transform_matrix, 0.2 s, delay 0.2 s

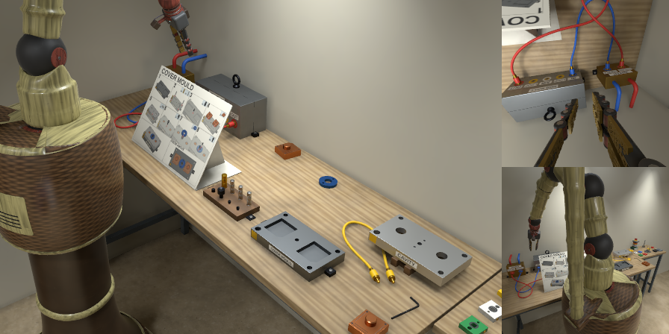R 730 5 292, 42 -1 -91, 41 89 18, 30. Base. Camera -1003 -1163 1058, 76 39 -53, 47 -88 2
matrix: -0.809 0.414 0.417 0.730 0.453 0.892 -0.006 0.005 -0.374 0.184 -0.909 0.292; gripper: 0.030
base: 0.000 0.000 0.000

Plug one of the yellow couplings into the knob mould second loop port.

matrix: -0.659 0.589 0.468 0.685 0.625 0.775 -0.094 -0.107 -0.418 0.231 -0.879 0.324
